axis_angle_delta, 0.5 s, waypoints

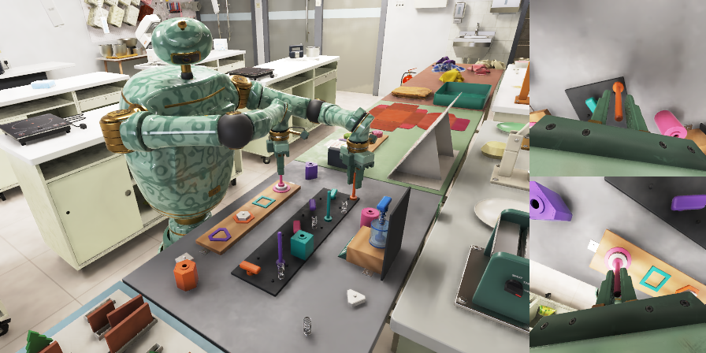R 326 169 88, 0 0 -100, 66 -75 0, 11. L 570 243 70, 0 0 -100, 89 -45 0, 26. Base. Camera 917 -719 616, -53 71 -46, 82 58 -5

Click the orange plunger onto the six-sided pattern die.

right position: 0.0 0.0 1.1; gripper: 2.3
left position: 0.0 0.0 0.6; gripper: 0.0
base: 0.0 0.0 0.0
